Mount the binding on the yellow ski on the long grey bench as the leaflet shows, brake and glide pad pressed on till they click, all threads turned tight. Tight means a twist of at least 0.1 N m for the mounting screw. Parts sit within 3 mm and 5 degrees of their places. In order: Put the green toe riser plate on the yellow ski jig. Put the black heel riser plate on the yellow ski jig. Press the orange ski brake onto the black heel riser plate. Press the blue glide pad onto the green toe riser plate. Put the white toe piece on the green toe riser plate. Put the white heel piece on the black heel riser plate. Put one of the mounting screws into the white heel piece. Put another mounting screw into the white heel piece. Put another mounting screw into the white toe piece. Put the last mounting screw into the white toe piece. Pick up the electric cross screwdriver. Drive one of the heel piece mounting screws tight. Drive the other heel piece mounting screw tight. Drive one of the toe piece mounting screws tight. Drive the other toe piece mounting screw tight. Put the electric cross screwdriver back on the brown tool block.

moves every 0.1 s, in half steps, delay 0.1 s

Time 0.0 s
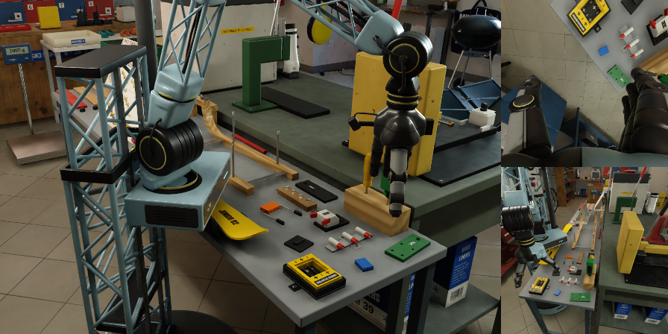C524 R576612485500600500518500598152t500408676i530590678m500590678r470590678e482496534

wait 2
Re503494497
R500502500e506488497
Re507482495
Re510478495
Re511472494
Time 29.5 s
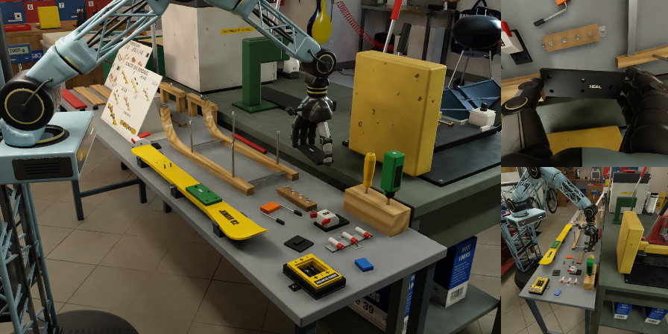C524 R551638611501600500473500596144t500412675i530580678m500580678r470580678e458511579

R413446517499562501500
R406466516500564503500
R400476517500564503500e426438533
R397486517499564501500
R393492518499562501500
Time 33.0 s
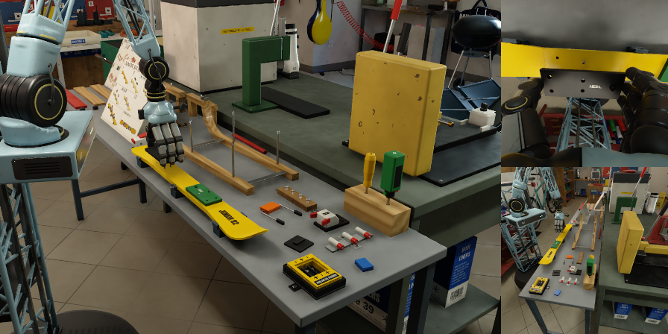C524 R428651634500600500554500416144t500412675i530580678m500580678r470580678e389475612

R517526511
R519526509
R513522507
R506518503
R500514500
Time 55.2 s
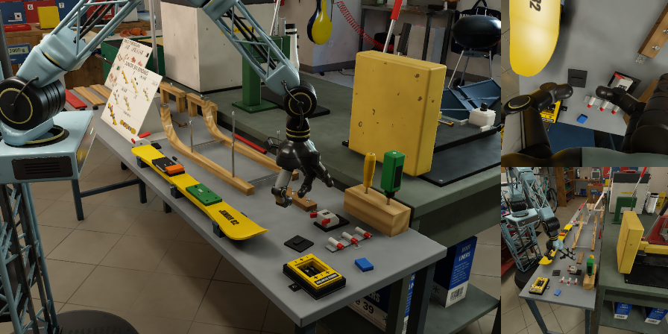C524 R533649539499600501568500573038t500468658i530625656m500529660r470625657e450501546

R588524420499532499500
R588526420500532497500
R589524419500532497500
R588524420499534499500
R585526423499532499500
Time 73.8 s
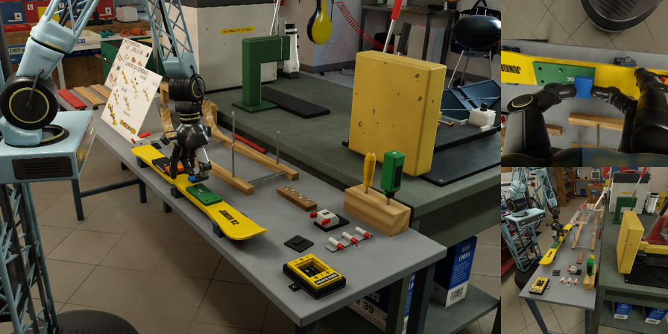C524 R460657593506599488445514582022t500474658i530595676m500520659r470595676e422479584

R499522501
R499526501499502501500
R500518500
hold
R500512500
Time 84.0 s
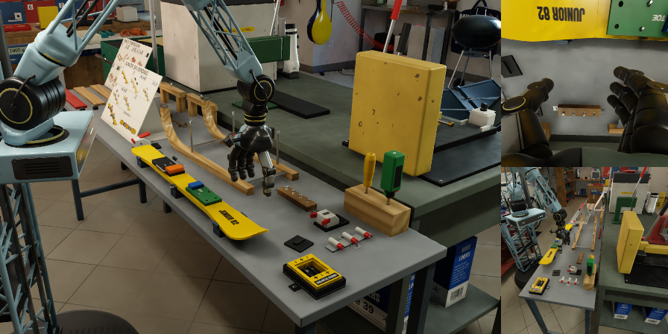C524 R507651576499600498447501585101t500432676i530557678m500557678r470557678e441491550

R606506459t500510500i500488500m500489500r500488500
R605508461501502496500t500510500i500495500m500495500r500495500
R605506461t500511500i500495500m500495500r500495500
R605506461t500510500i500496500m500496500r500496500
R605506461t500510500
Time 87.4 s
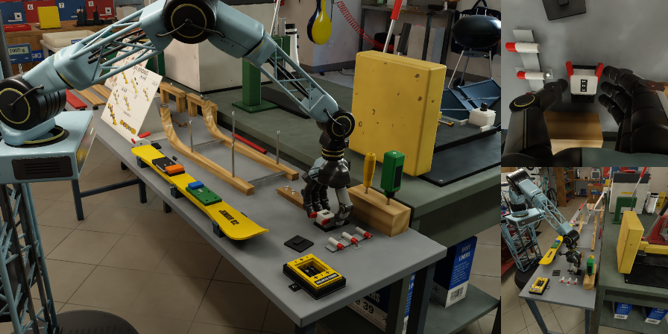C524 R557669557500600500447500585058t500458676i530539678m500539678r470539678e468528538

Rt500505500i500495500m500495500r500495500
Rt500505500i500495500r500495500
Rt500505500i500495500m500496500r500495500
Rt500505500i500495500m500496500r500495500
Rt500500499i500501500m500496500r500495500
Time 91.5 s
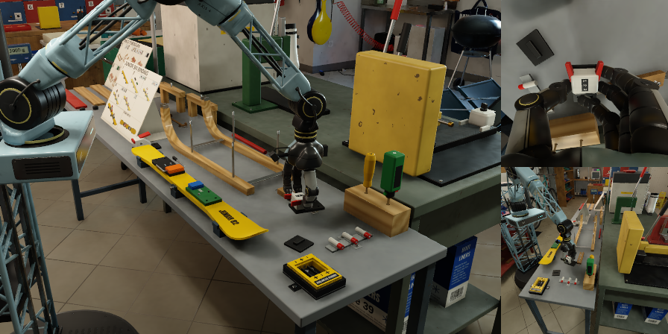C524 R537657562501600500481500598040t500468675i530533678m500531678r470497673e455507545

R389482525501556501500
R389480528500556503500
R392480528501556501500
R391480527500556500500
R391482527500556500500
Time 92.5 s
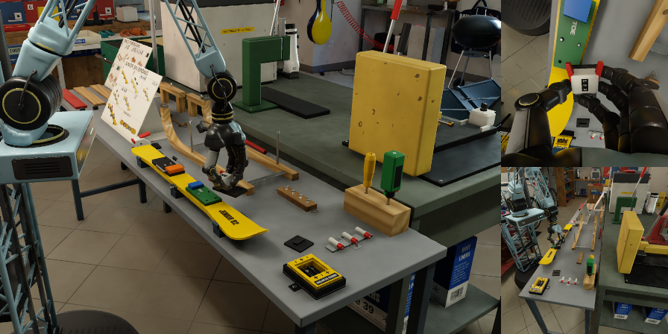C524 R482648576504600500572497569040t500468675i530533678m500531678r470497673e424478567

R438516517500534500500
R468516505501520501500
R489506500
hold
R500500500
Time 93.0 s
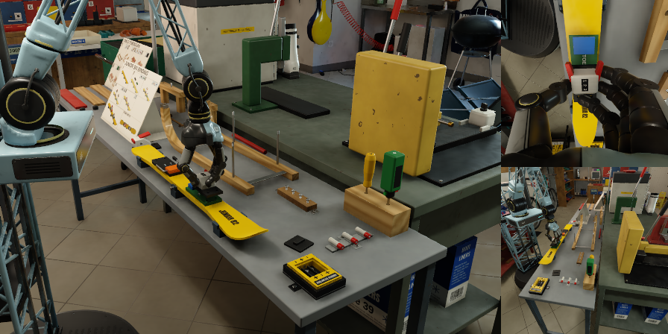C524 R468650579504600499588497548040t500468675i530533678m500531678r470497673e418475573

hold
hold
R496508507
R492518514
R493520513
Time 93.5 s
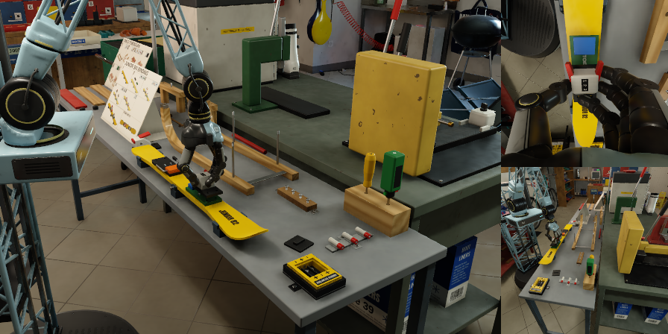C524 R468650580503600500587497548040t500468675i530533678m500531678r470497673e419476573

R497514506
R500512500
R500512500
R500508500500502500500
hold
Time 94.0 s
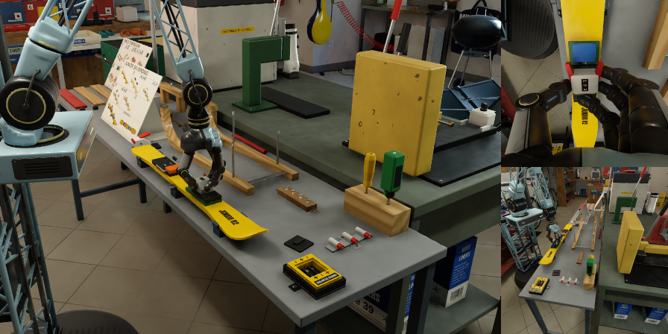C524 R467655581503600499587497549040t500468675i530533678m500531678r470497673e423478575

hold
hold
Rt500514496i500490498m500487496
Rt500505499i500497499m500496499
Rt500499500i500501500m500501500
Rr500501500
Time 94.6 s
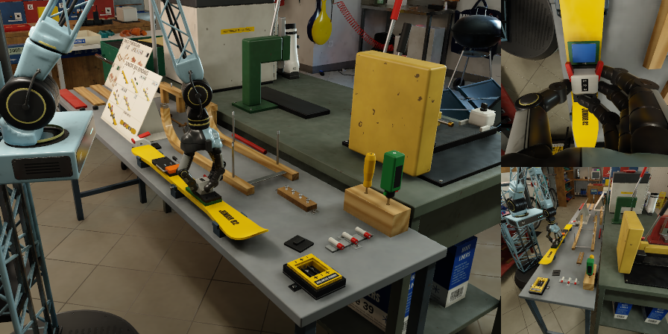C524 R467655581503600499588497548041t500467675i530533678m500532678r470497673e423478575

Rt500499500r500502500
Ri500501500m500501500
Rt500497500i500503500m500503500r500504501
Rt500493500i500507500m500507500r500512502
Rt500488500i500509500m500508500r500519503
Rt500488500i500510500m500509499r500523503
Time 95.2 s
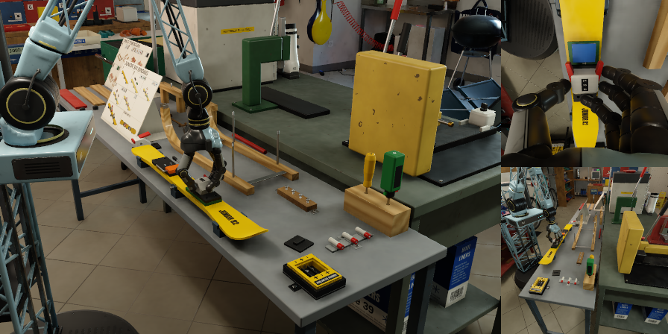C524 R467655581503600499588497548052t500462675i530539678m500538679r470506674e423478576

Rm500505500r500524503
Rt500497501i500503500m500502500r500521502
Ri500499500m500499500r500517501
R500490500t500504500i500496500m500496500r500508500
R500472500t500505500i500495500m500495500
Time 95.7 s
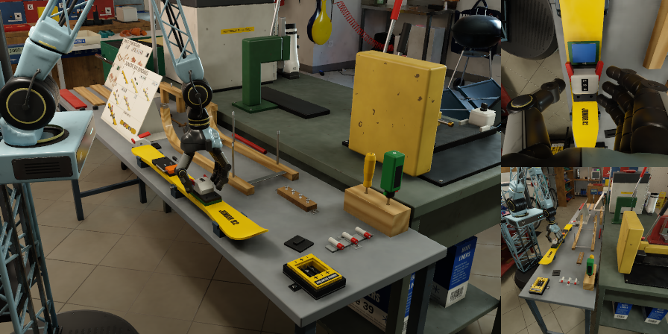C524 R467655581503600499588497548067t500453676i530546678m500543678r470537678e423478576

R497450503500502500500t500505500i500495500
R493434510500506500500t500505500i500495500m500497500
R483438533500516500500t500505500i500498500m500497500r500497500
R464460565501526501500t500501500i500499500m500499500r500500501
R451484588503534503500t500501500i500498500r500501500
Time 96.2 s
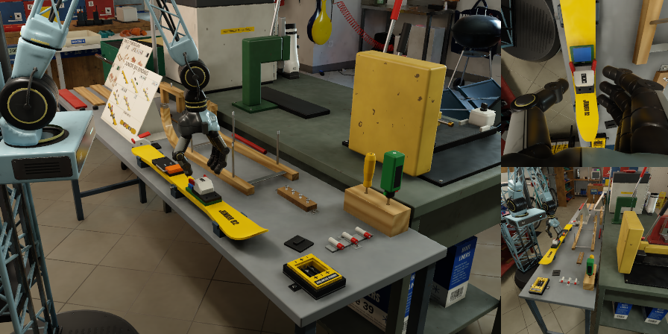C524 R465642586504600500591497541055t500460676i530540678m500538678r470537678e410472575

R446500600503536503500r500501500
R444506598506536503500
R444508598506536503500
R444508598504536501500
R446508600504534501500e471504558
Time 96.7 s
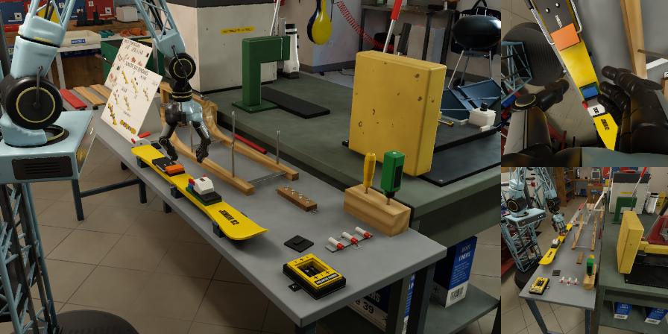C524 R451642610502600502599498510055t500460676i530538678m500538678r470538678e402470587

R446508600506534500500e468506555
R444508598507536501500e468506552
R444508596506536500500e467506551
R447508595506534500500e469508548
R448508594506534500500e468508547
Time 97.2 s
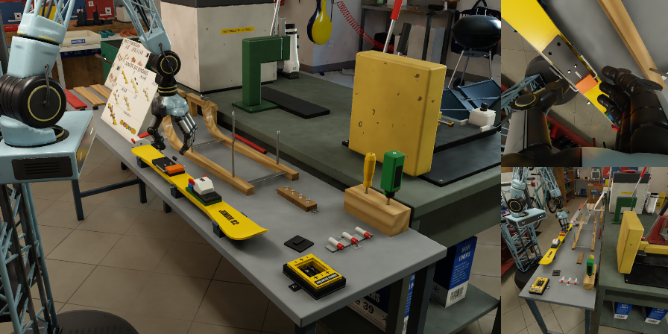C524 R437644635503600504598498479055t500460676i530538678m500538678r470538678e393472601

R448506591506534500500
R447506593506532500500
R446506594506532497500e464512545
R444508596506534497500e471514544
R444508598506536497500e472516542
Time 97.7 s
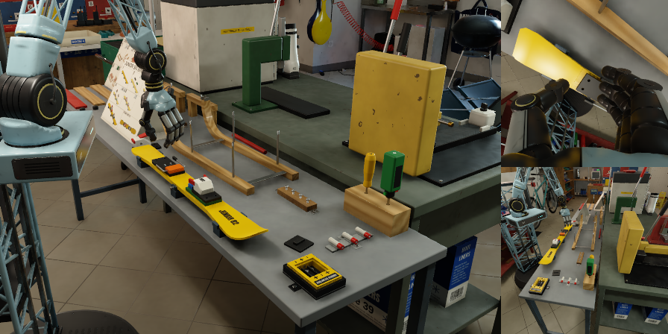C524 R424646659506600507588498452055t500460676i530538678m500538678r470538678e383475614

R444508598506536500500e469520545
R444508601504536498500e465522547
R444506598506536497500e458522548
R446508594506534497500e447526552
R448508591506534497500e434528553
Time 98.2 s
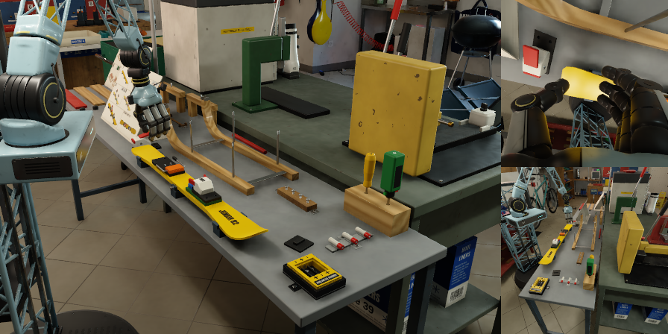C524 R410648684510599508568499427055t500460676i530538678m500538678r470538678e374480626

R448508594504534496500e427534555
R448508591504534496500e424536552
R455506581504528496500
R463504564503522497500
R480502536501512499500
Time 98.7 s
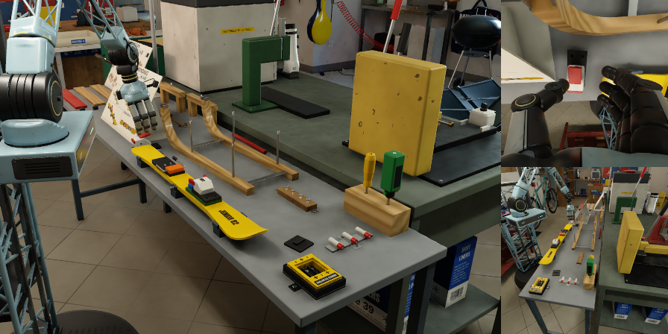C524 R397650706515599507545499411055t500460676i530538678m500538678r470538678e357488639

R493502513
hold
hold
hold
R497522497501498501500
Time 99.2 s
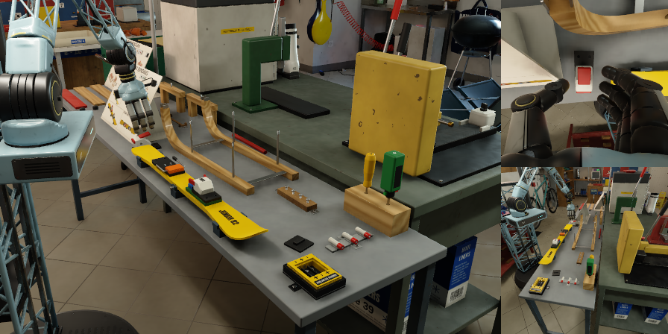C524 R396651709516599507542499409055t500460676i530538678m500538678r470538678e353490642

R495544493503494500500
R495560493
R497556497
R499546499
R500536500
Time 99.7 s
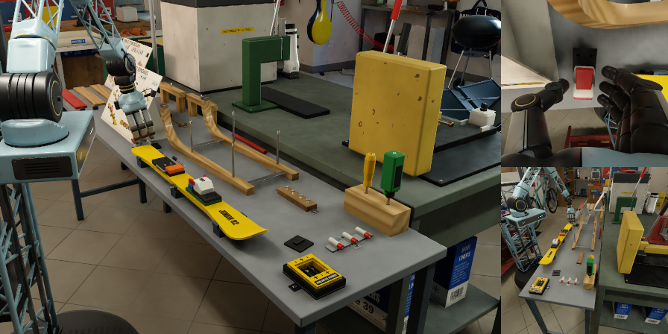C524 R395662708516598508545500411055t500460676i530538678m500538678r470538678e354495647

R500520500
hold
hold
hold
hold
Rt500504500i500496500m500496500r500496500
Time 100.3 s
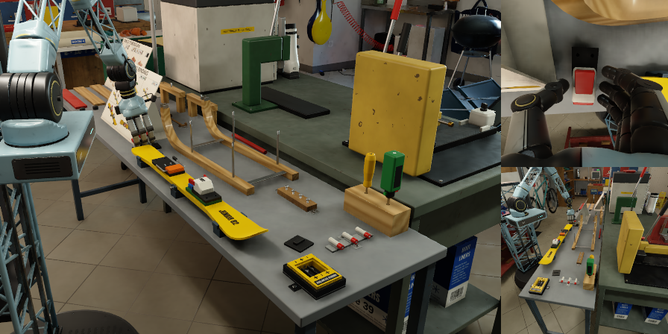C524 R395666708516598508545500410055t500460676i530538678m500538678r470538678e354498650

Rt500505500i500495500m500494500r500495500
Rt500505500i500495500r500495500
Rt500505500i500495500m500494500r500495500
Rt500505500i500495500m500494500r500495500
Rt500505500i500495500m500494500r500495500
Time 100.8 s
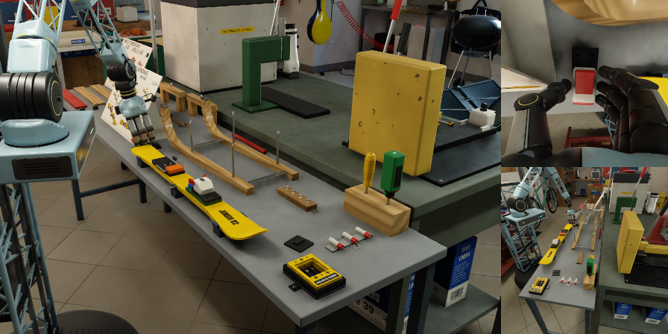C524 R395666708516598508545500410043t500465676i530532678m500531678r470532678e354498650

Rt500500499i500495500m500499500r500499500
Ri500495500m500500499
Ri500495500
Ri500495500
Rt500499500i500495500
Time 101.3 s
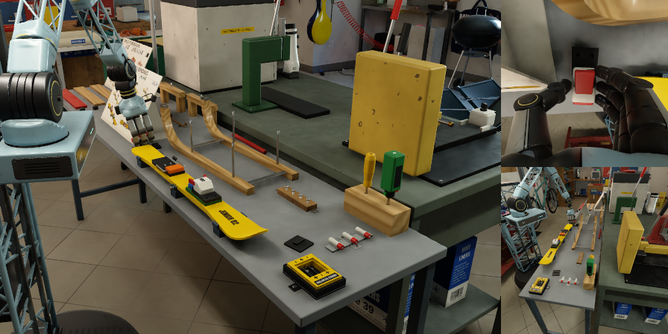C524 R395666708516598508545500410042t500465675i530524678m500531678r470531678e354498650

Ri500495500
Rt500503499i500498499m500498499r500498499
Rt500513497i500494497m500493498r500493498
Rt500522494i500490496m500489497r500488497
Rt500523493i500487496m500488498r500487497
R501490499t500523493i500486495m500488497
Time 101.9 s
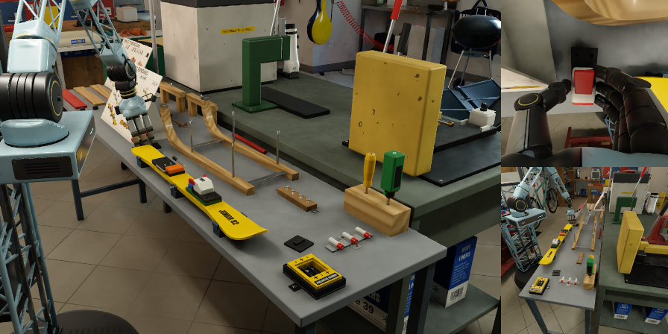C524 R395666708516598508545500410039t500467675i530522678m500529677r470529678e354498651

R501472499r500487497
R500458500
R500454500
R500464500
hold
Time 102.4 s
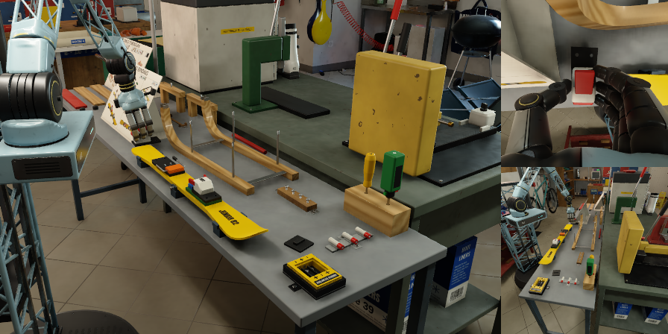C524 R395658708516598508545500410038t500467675i530522678m500529678r470529678e354494646

hold
hold
hold
R505466488500488500500
R510438477500474500500
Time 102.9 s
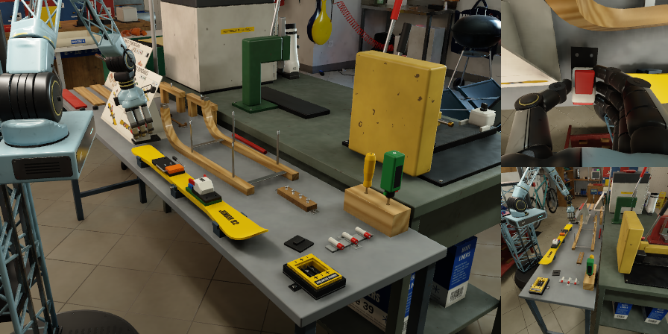C524 R395657708516598508545500411038t500467675i530522678m500529678r470529678e353493645

R525430452500460500500
R537448431499450501500
R544470420499446501500
R544484418500448500500e561464440
R541492418500450500500e549474450
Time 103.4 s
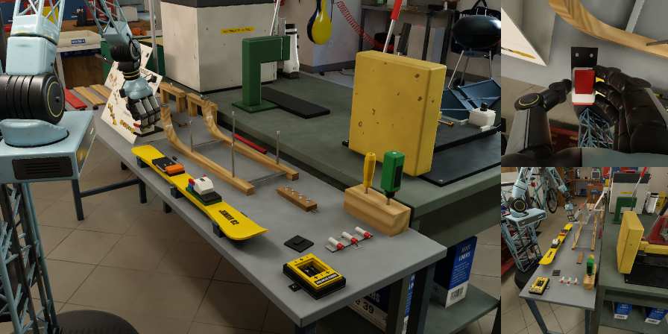C524 R402644694511598513576500435038t500467675i530522678m500529678r470529678e366480629

R539496422497452500500e549478453
R542498422497454500500e555482453
R542498422499454501500e553484451
R540496425500454500500e553486451
R541496426500454500500e552488450
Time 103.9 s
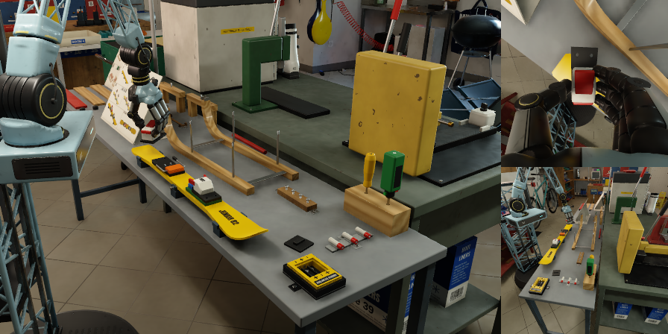C524 R412644674506598516596500471038t500467675i530522678m500529678r470529678e379475616

R540496425500454500500e549490450
R540498425499454501500e543492453
R540496425499454501500e538492456
R540498425500454500500e532494459
R540498425500454500500e528496464
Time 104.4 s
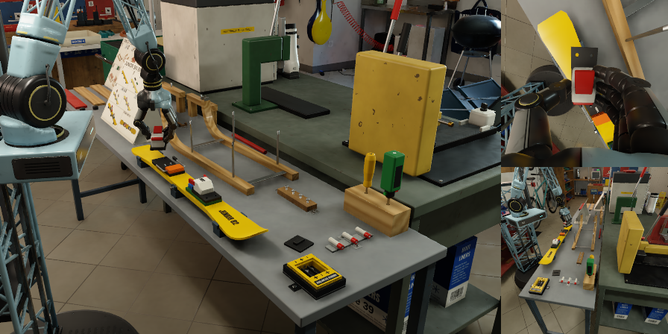C524 R422643656499599517599500510038t500467675i530522678m500529678r470529678e391472604

R541498423499454499500e523498469
R540500425499454499500e523498472
R534510436500458500500e535506477
R526524451500464500500
R516522471500478500500
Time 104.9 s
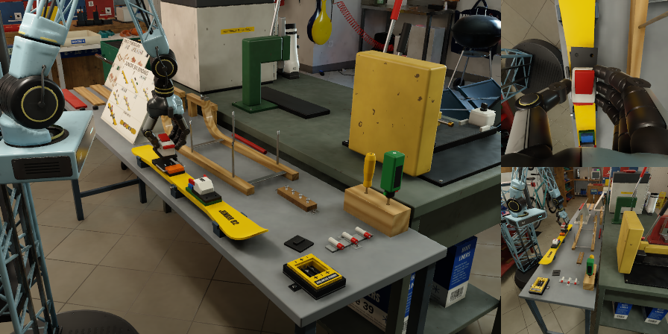C524 R432645638493598516588499547038t500467675i530522678m500529678r470529678e398471596

hold
hold
R500496500499500499500
hold
hold
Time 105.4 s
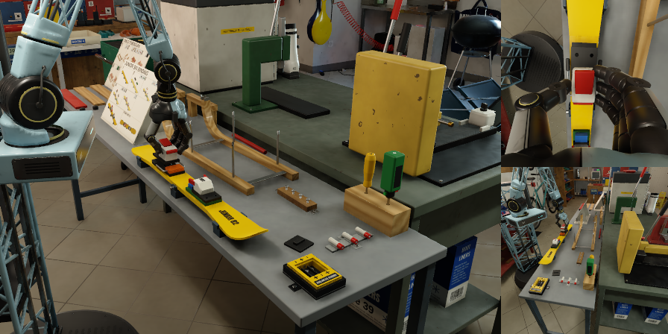C524 R433647636492599515585499553038t500467675i530522678m500529678r470529678e403473595

R493508507
R488518513
R489520512
R496516504
R500512500
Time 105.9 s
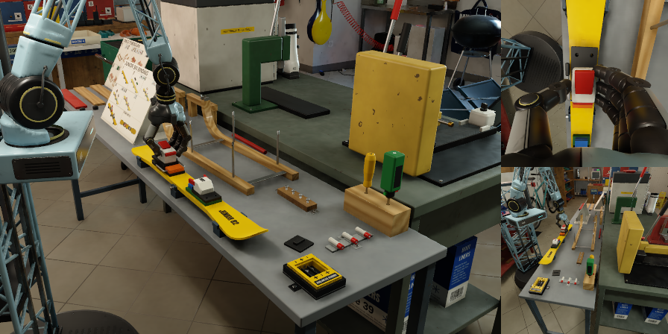C524 R431650638492599515585499553038t500467675i530522678m500529678r470529678e405475598

R500512500
hold
hold
hold
hold
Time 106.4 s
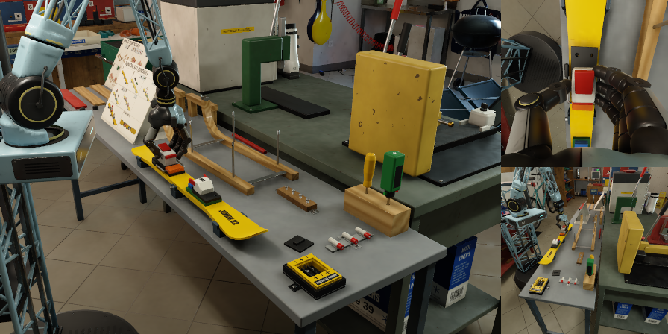C524 R431652638492599515585498553038t500467675i530522678m500528678r470529678e407476598

hold
R500500500t500511497i500493498m500494498r500493498
Rt500499500i500499500m500499500r500499500
Ri500501500m500501500r500501500
hold
Rt500499500i500502500m500501500r500501500
Ri500502500m500501500r500501500
Rt500495500i500506500m500505500r500505500
Rt500490500i500512500m500508500r500509500
Rt500490500i500515500m500509500r500509500
Rt500494500i500512499
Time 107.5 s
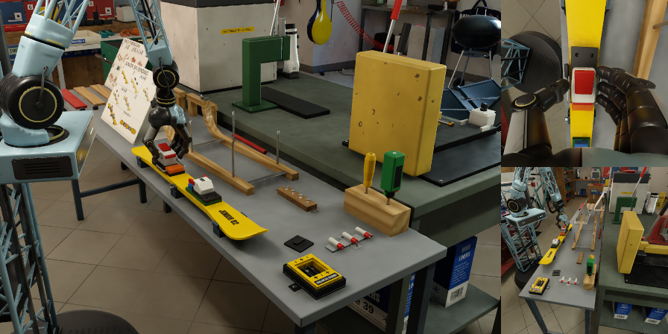C524 R431652638492599515585499553057t500457675i530533678m500537678r470538678e407476599

Rt500499500
R500488500t500501501i500503500
R500466500
R499452499t500501500
R499450499t500501500
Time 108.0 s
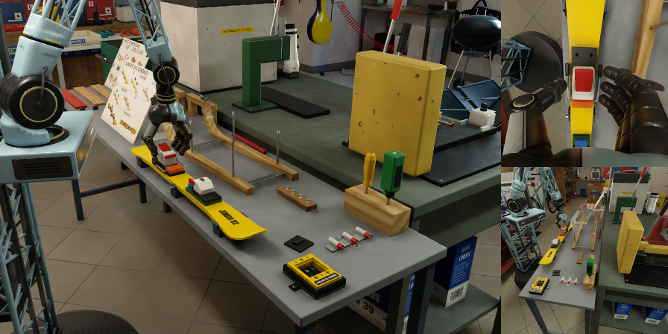C524 R432648638492599515585498553061t500456676i530540678m500540678r470541678e404474597

R500464500
hold
hold
hold
hold
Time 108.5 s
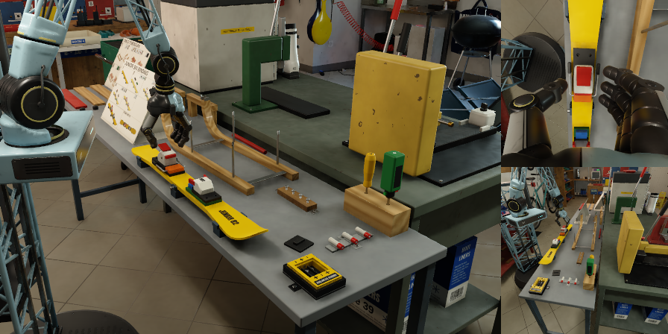C524 R431642638492599515585498553060t500457676i530541678m500540678r470541678e397471594

Ri500501500
Rt500493502i500512502m500507502r500512502
Rt500477505i500535502m500523504r500536501
Rt500460503i500559493m500534503r500564490
Rt500458498i500560485m500541498r500562483
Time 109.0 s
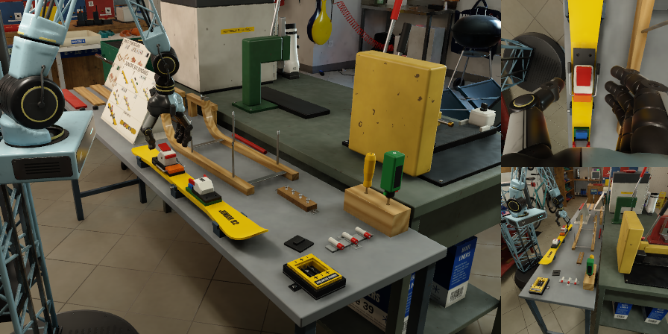C524 R431642638492599515585499553088t500444680i530564681m500555682r470564681e397471594

Rt500473496i500541484m500529496
Rt500486496i500522487r500521487
Rt500492497i500514489r500512490
Rt500496498
R504494498t500499499m500499500
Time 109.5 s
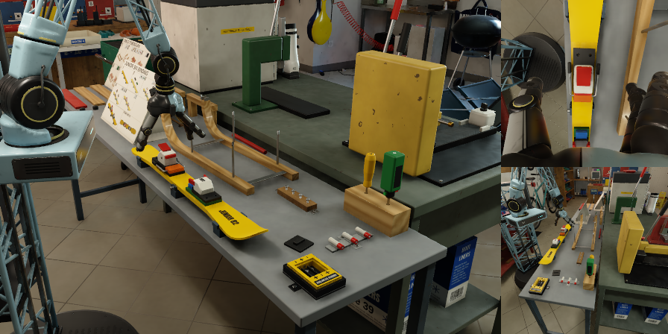C524 R431642638492599515585499553152t500409677i530620661m500590678r470621660e397471594

R515472495t500504500m500495500
R535452489499500499500t500508500m500492500
R566456479497500497500t500510499m500490499
R592476471494500497500t500510499m500490499
R611492469t500509499m500490499
